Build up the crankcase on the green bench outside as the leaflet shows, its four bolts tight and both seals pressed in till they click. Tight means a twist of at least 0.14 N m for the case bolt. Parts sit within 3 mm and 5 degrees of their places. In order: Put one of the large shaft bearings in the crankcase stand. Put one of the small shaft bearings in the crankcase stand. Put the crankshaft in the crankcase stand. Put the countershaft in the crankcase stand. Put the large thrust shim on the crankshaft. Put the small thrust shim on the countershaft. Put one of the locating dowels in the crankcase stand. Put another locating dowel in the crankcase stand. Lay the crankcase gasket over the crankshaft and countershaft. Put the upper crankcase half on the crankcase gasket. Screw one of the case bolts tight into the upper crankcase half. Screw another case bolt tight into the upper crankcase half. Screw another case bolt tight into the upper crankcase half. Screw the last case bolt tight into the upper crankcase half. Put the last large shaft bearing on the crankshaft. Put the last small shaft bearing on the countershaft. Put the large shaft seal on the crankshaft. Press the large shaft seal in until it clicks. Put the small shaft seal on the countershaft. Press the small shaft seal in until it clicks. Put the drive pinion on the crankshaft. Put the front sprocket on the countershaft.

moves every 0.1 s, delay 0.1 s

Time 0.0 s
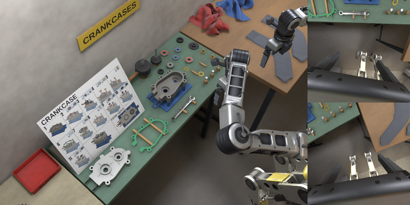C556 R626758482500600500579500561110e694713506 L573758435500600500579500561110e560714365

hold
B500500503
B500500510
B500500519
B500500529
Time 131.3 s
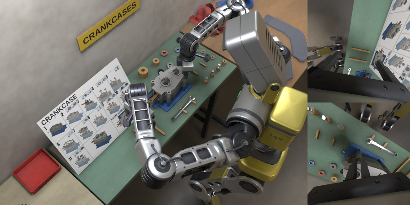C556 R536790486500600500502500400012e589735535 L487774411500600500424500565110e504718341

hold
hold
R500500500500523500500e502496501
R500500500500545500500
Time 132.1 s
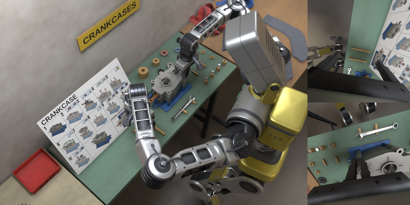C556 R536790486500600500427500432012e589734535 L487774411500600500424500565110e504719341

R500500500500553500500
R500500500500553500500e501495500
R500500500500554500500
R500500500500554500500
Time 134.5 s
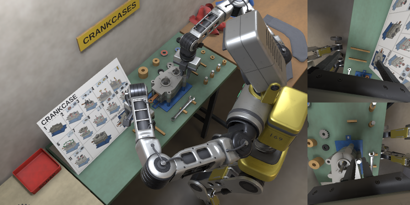C556 R536790486500600500587500451020e589727534 L487774411500600500424500565110e504718341

R500500500500477500500
R500501500500457500500e501502501
R500501500500448500500
R500500500500447500500
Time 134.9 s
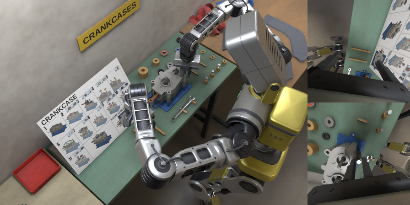C556 R536790486500600500600500492020e589727534 L487774411500600500424500565110e504718341

R500500500500447500500e500504501
R500500500500447500500
R500500500500447500500
R500500500500447500500e500501500
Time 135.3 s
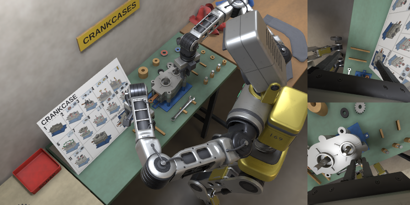C556 R536790486500600500575500566020e589729535 L487774411500600500424500565110e504718341

R500500500500447500500
R500500500500446500500
R500500500500446500500
R500500501500447500500e500501500
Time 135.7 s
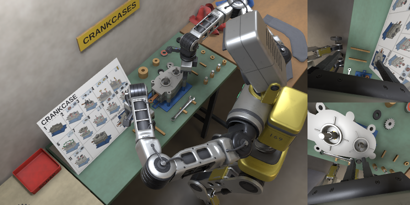C556 R536790486500600500504500600020e589731535 L487774411500600500424500565110e504718341

R500500500500447500500
R500500500500447500500
R500500500501447500500
R500500500501447500500e498501499
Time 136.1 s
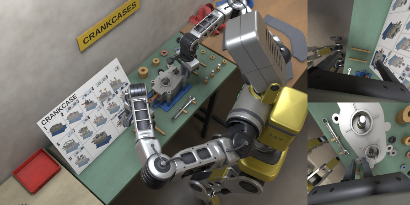C556 R536790486500600500431500572020e589732535 L487774411500600500424500565110e504718341

R500500500500446500500
R500500500500446500500
R500500500500447500500e500501500
R500500500500447500500
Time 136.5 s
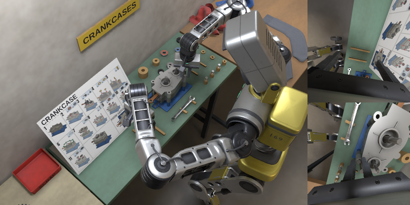C556 R536790486500600500400500500020e589733535 L487774411500600500424500565110e504718341

R500500500500447500500
R500500500500447500500
R500500500500447500500e500501500
R500500500500447500500
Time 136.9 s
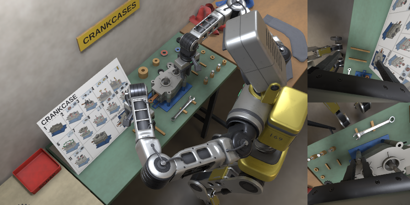C556 R536790486500600500430500428020e589734535 L487774411500600500424500565110e504718341

R500500500500446500500
R500500500500450500500e500501500
R500500500500469500500
R500500500500489500500
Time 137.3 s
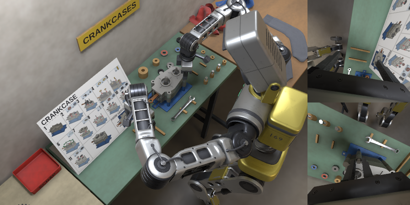C556 R536790486500600500497500400020e589735535 L487774411500600500424500565110e504718341

hold
R500500500500500500487
hold
hold
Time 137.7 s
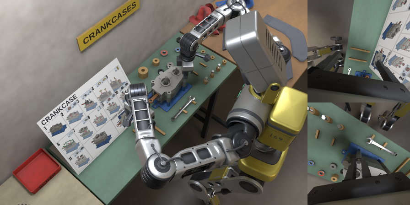C556 R536790486500600500502500400012e589735535 L487774411500600500424500565110e504718341

hold
R500500500500504500500
R500500500500523500500
R500500500500544500500
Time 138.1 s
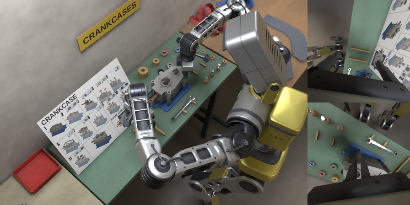C556 R536790486500600500495500400012e589735535 L487774411500600500424500565110e504718341

R500500500500553500500e502496501
R500500500500554500500
R500500500500555500500
R500500500500555500500
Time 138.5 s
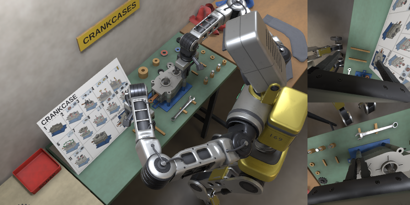C556 R536790486500600500426500433012e589734535 L487774411500600500424500565110e504719341

R500500500500555500500e500496500
R500500500500554500500
R500500500500554500500
R500500500500555500500e501496500
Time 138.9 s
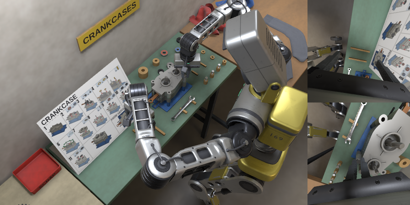C556 R536790486500600500400500509012e589733535 L487774411500600500424500565110e504718341

R500500500500555500500
R500500500500555500500
R500500500500555500500e499497499
R500500500500554500500
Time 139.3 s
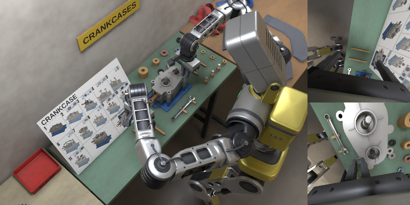C556 R537790486500600500440500580012e589732535 L487774411500600500424500565110e504718341

R500499500500554500500
R500499500500555500500e500495499
R500499500500555500500
R500499500500555500500
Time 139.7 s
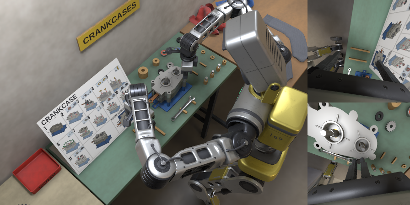C556 R537790486500600500517500598012e589731535 L487774411500600500424500565110e504718341

R500499500500555500500e500495499
R500499500500554500500
R500499500500554500500
R500499500500551500500
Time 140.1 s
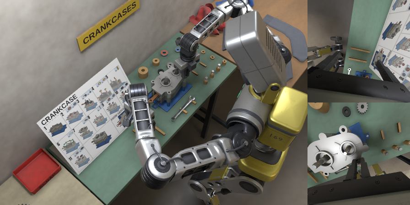C556 R536790486500600500584500555012e589729534 L487774411500600500424500565110e504718341

R500499500500533500500e500495499
R500499500500513500500
hold
hold
